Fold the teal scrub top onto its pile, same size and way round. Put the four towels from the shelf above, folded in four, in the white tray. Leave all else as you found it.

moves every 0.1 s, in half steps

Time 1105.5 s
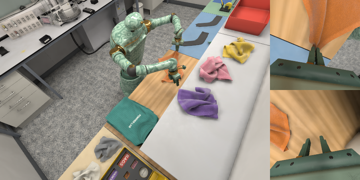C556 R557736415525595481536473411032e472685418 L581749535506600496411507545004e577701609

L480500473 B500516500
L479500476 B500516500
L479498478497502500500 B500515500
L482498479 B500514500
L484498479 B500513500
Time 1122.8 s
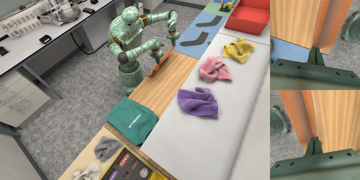C556 R526731472517598487578478441004e455676442 L571730531517598487422522558004e574693607

R543540468501500502500 L542540469
R542542469 L540542470501500502500
R540546473501500502500 L538546471
R537550473 L537550473503500500500
R535550474501500502500 L535550474
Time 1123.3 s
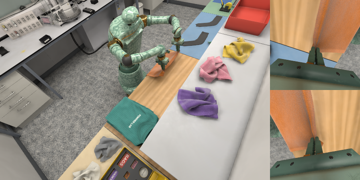C556 R537743464515598488579481441004e462684444 L581742522515598489421519559004e574702600

R535550474 L535550474501502502500
R535550474503502500500 L535550474501500502500
R535552474504502502500 L534552475502500503500
R530554477504500505500 L532554476502500503500
R527552482504500505500 L528552481504500505500
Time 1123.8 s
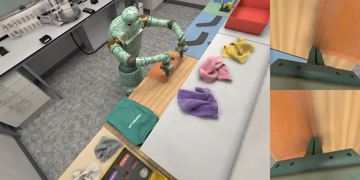C556 R546757457512599491579485441004e470693448 L590757516512599491421515559004e572711592

R517532490 L516532488
R505510496 L505510496
hold
hold
hold
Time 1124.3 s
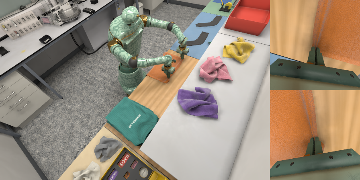C556 R548762456511599492579486440004e472696449 L593761514511599492421514559004e571713589

hold
hold
hold
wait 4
R500498500500500500528
hold
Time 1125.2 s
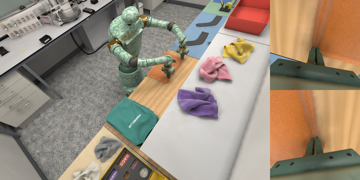C556 R549762455511599492579486440019e472696449 L593761514511599492421514559004e571713589

R498500501
hold
hold
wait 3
R500478490502500503500
R497462480505500506500
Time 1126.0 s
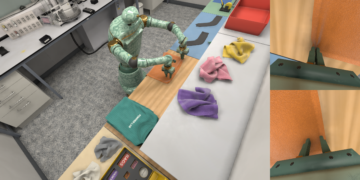C556 R548761455510599492579487440032e472695449 L593761514511599492421514559004e571713589

R489472468506500508500
R480494460506500508500
R475504454505500506500
R477506455505500506500
R484504472
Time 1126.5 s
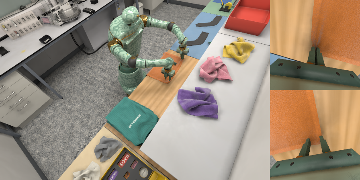C556 R544758445504600497580495440032e470694448 L593761514511599492421514559004e571713589

hold
R498498501
hold
R498500501
R501516504502500503500
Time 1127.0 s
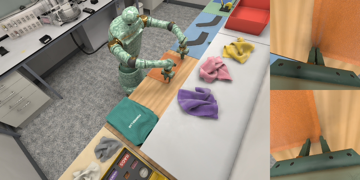C556 R543758443503600498580496440032e470694448 L593761514511599492421514559004e571713589

R502532506505500506500
R502534506
R500526503
hold
R498506501
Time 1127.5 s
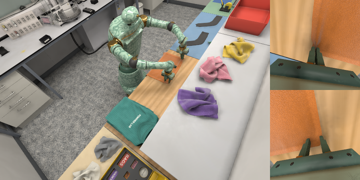C556 R544764444501600500580500440032e472697449 L592761514511599492421514559004e571713589

R498508501
hold
R498506501500500500490
R498506501501500502490
R498506501501500502490
R498506501500500500490
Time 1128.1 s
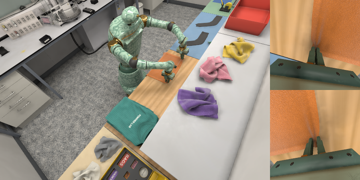C556 R544764444500600500580500440013e473698450 L593761514511599492421514559004e571713589

R498508501500500500493
R498508501500500500493
hold
hold
hold
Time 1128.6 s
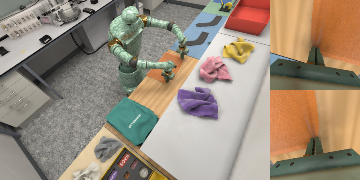C556 R544764444500600500580500440006e472698449 L593761514511599492421514559004e571713589

R499506498500500500490
hold
hold
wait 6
R490484507498500497500 L491484504504502505500
R481460512495500494500 L481468512506502508500
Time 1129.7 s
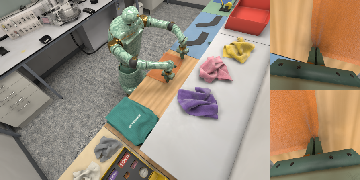C556 R543763445501600499580499440005e471697448 L592760515510599493421513560004e571713589

R475444516494500492500 L476456518505500506500
R473442520494500492500 L473458520504500505500
R466450525494500492500 L468462524500500500500
R460460527494500492500 L463464527496500495500
R456468531493500490500 L457466532494500492500
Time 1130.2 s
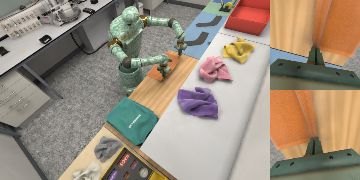C556 R535750450509599494580489440004e459688442 L584750520509599493421512560004e573706595

R455472533493500490500 L455472533494500492500
R453478535493500490500 L453480535493500490500
R452486536493500490500 L451486534493500490500
R450494537493500490500 L449494535491500492500
R450504537493500490500 L450502537491502492500
